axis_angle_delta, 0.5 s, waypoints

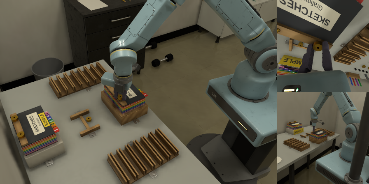R 575 -115 876, 0 0 -100, -76 65 0, 20. Base. Camera 806 508 1507, -32 -67 -67, -92 39 5

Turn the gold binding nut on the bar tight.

position: 1.1 0.3 0.0; rotation: 0.00 0.00 -1.00 66.1; gripper: 1.3
base: 0.0 0.0 0.0
